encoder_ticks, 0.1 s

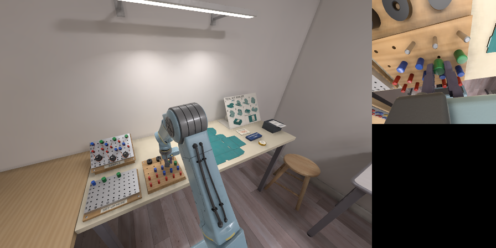R joints -5 30 -2 106 -12 51 -11, 548 30 39, 0 0 -100, 0 -100 0, 18. Torso joints 419. Camera 22 147 610, 79 -36 -50, -42 -91 0
1987,2394,2021,3255,1917,2624,1918,18,419

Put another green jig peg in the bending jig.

1955,2377,2020,3215,1894,2693,1931,0,419
